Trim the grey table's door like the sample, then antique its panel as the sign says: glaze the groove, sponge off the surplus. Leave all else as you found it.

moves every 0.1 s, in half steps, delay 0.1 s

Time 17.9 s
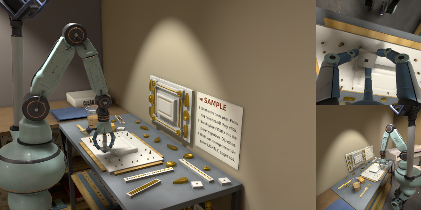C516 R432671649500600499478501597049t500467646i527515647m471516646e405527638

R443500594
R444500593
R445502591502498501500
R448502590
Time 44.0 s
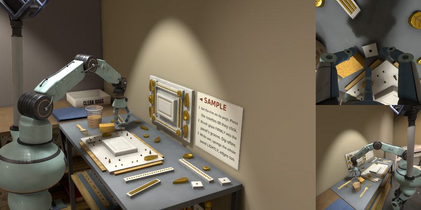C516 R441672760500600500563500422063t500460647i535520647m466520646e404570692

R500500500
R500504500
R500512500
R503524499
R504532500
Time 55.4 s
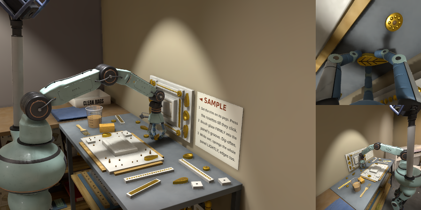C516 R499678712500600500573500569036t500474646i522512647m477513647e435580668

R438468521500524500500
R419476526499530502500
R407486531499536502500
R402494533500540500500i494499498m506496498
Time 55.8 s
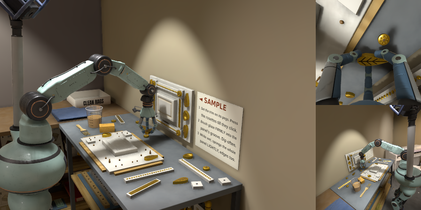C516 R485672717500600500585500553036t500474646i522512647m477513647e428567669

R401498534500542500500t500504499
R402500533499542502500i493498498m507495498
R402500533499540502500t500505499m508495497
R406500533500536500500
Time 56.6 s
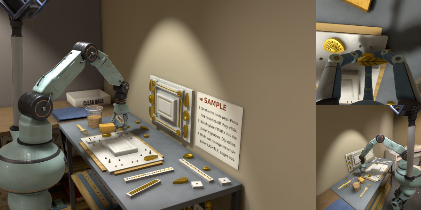C516 R446672730500600500600500504035t500474647i521513646m477513647e408553677

R473500508500506500500
R488500505
hold
hold
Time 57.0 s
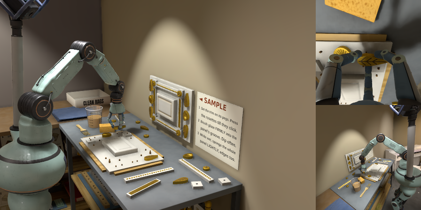C516 R441672732500600500600500500035t500474647i521513646m477513647e405551678

hold
R501508498502498501500
R499518497
R501524498
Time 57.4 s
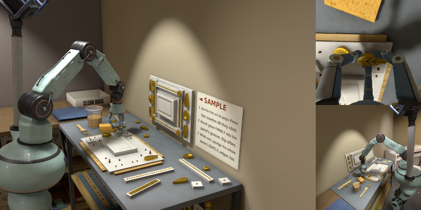C516 R441673732500600500600500501035t500474647i521513646m477513647e405552678

R501524498
R500518500
R500514500
R500512500
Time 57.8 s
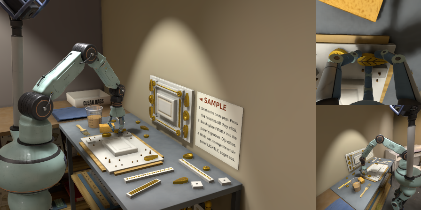C516 R441677732500600500600500501035t500474647i521513646m477513647e407554680

R500512500
R500512500
R500510500
R500506500
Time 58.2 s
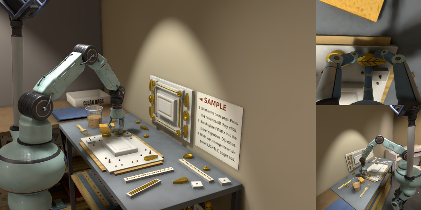C516 R441680732500600500600500501035t500474647i521513646m477513647e407556680

hold
hold
R500500500
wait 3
Rt500503499i497499499m505498498
Rt500501500i499500500m501500500
Rt500498500i502501500m498501500
Rt500496500i503502500m497502500
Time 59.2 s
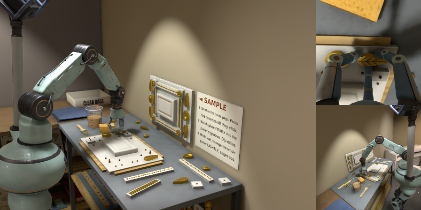C516 R441680731500600500600500501037t500474647i521513647m476514647e407556681

Rt500496500i503502500m497501500
Rm498501500
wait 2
R500498500i501501500
R500488500
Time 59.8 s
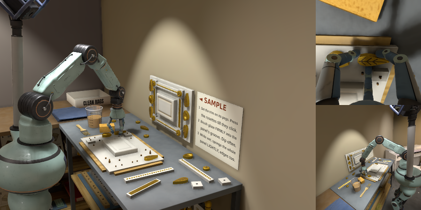C516 R441680731500600500600500501043t500470647i524515647m474515647e407556681

R501478498i502501500
R504470497i502500500
R511470492500498500500t500491500i509504500m493504500
R529474481t500479500i519510500m482510500
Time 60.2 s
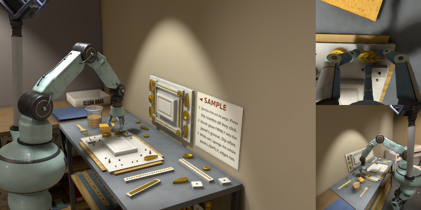C516 R441676731500600500600500501045t500470647i526516647m473515647e406553679

R544482470499496502500t500474500i523513500m477513500
R562486459499494502500
R574492452500494500500
R583496445500492500500
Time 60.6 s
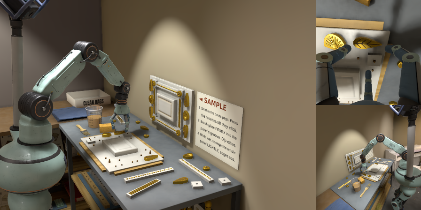C516 R451671725499600500600501504094t500444647i547527647m453527647e410551674

R585500442500490500500
R587500441501490498500
R587502443499490497500
R587502443498490499500
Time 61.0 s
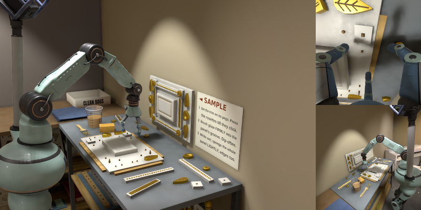C516 R469671713499600501599501511100t500442647i550529647m450529647e419554667

R587500441500490500500
R585502442500490500500
R584504443499490497500
R578508450499492497500
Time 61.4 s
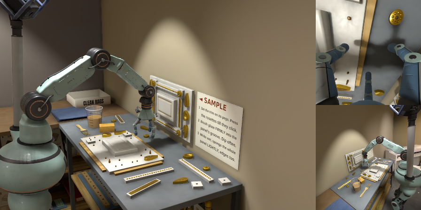C516 R488671700499600501598501519101t500442647i550529647m449529647e428559661

R572512453500494500500
R558516461500496500500
R544516470
R529514481499498497500
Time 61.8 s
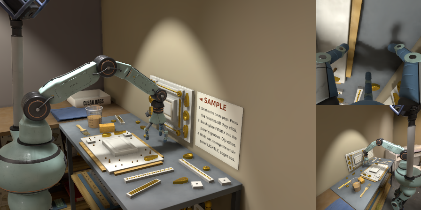C516 R504673689499600500597501524101t500442647i550529647m449529647e436568656

R517512489
hold
hold
hold
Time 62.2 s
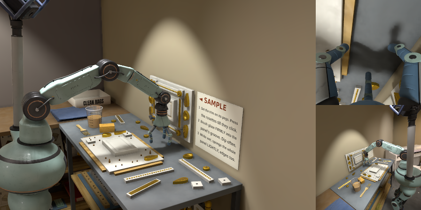C516 R508676687500600500597500524101t500442647i550529647m449529647e439571655

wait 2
B500501500
B500505500
B500509500
B500513500
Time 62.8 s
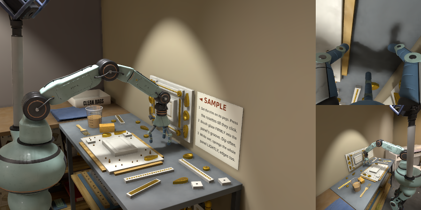C516 R508676687500600500597500524101t500442647i550529647m449529647e438571655

B500516500
B500520500
B500523500
B500526501
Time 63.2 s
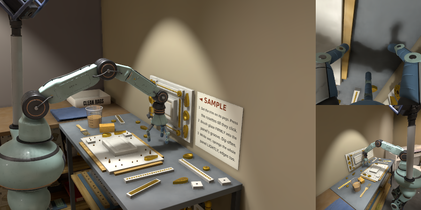C516 R504676693500600500597500524101t500442647i550529647m449529647e435571661

B500529501
R500500500 B501532500
B501534500
B500536500
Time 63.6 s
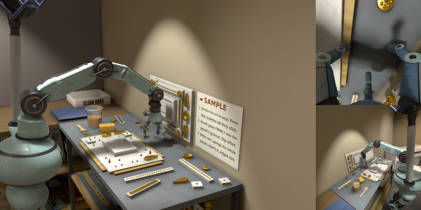C516 R498675704500600500597500525101t500442647i550529647m449529647e429571672

B500536500
B500537500
B500538501
B500538501
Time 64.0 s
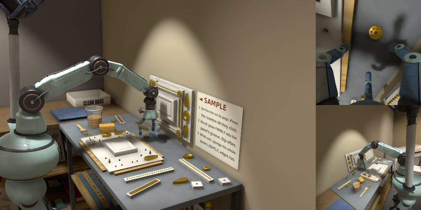C516 R491676719500600500597500525101t500442647i550529647m449529647e421571687

B500538500
B500537500
B501536500
B501535501
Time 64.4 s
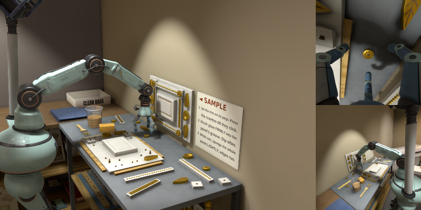C516 R482676733500600500597500525101t500442647i550529647m449529647e413571701

B500533501
B500530500
B500528500
B500525500
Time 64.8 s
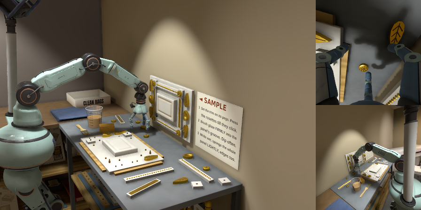C516 R475676747500600500597500525101t500442647i550529647m449529647e406571714

B500522500
B500519500
B500515500
B500511500
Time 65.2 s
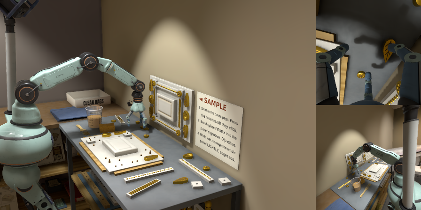C516 R471676755500600500597500525101t500442647i550529647m449529647e402571723

B500507500
B500503500
hold
hold
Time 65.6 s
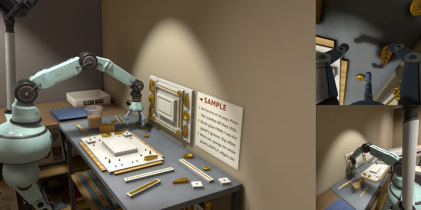C516 R469676758500600500597500525101t500442647i550529647m449529647e400571726

hold
hold
R507500504
R515500506
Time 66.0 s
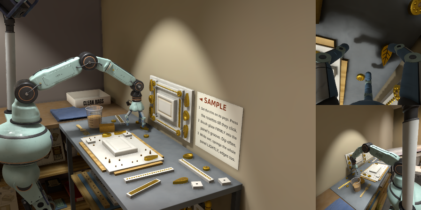C516 R469676758500600500597500525101t500442647i550529647m449529647e400571726

R523500508
R530500512
R524500511
R517500507
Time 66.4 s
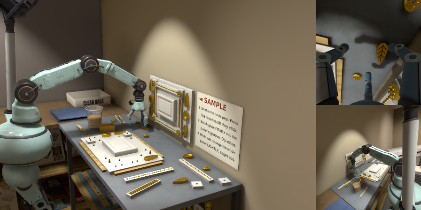C516 R474675760500600500597500525101t500442647i550529647m449529647e402577727

R509500505
hold
hold
hold
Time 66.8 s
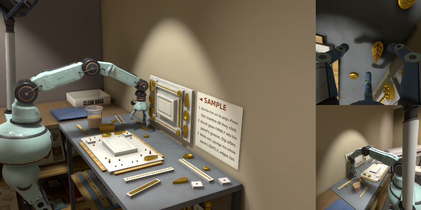C516 R476676761500600500597500525101t500442647i550529647m449529647e403580727

R500508500
R500518500
R500528500
R500532500
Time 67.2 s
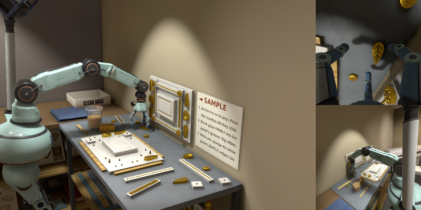C516 R476678761500600500597500525101t500442647i550529647m449529647e403581727

R497526496
R494514494
R488506489
R481502485
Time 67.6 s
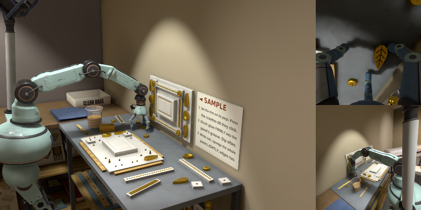C516 R475683760500600500597500525101t500442647i550529647m449529647e404583727

R479500484
R479498484
R481500485
R486500488
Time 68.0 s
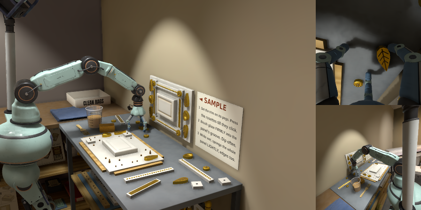C516 R471683757500600500597499525101t500442647i550529647m449529647e402577726

R492500493
hold
hold
hold
R500488500
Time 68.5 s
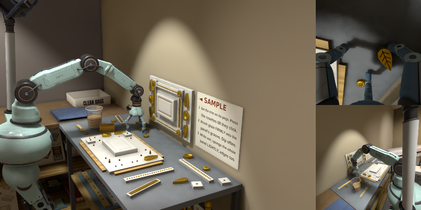C516 R469683756500600500597500525101t500442647i550529647m449529647e402575725

R500474500
R499458502500498500500
R498448504500494500500t500508500i495497500m505497500
R496450511500490500500t500514500i490494500m510494500
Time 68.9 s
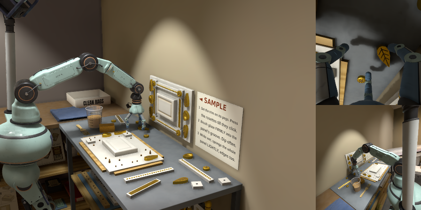C516 R469678756500600500597500525101t500442647i550529647m449529647e400571725

R493462521499490502500i490494500m510494500
R498480529499492502500i490494500m510494500
R505498528t500511500i490494500m510494500
R523510520500498500500t500511500i490494500m510494500
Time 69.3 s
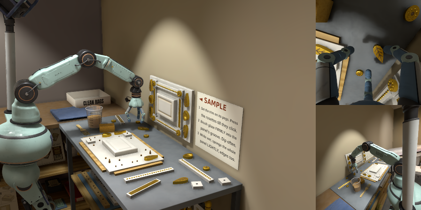C516 R468669760500600500595500532076t500455647i540523647m460523647e398568726

R538512510t500503499i496498499m504498499
R537510504t500506498i491495498m509495498
R527506501t500503500i498499500m502499500
R514504499t500506499i495497499m505497499
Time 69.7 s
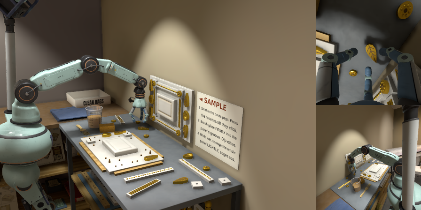C516 R474671763500600500594500533056t500464646i531518646m469518646e402577728

Rt500499501i501501501m499501501
Rt500499501i500500501m500500501
Rt500499501
hold
R499508502500504500500
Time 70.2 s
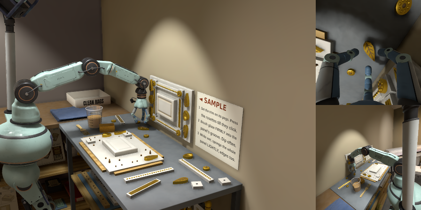C516 R476672762500600500595500533051t500466647i529517647m471517647e403580728

R497518501500508500500
R498530499500516500500
R498536499501520498500
R498538499500516500500
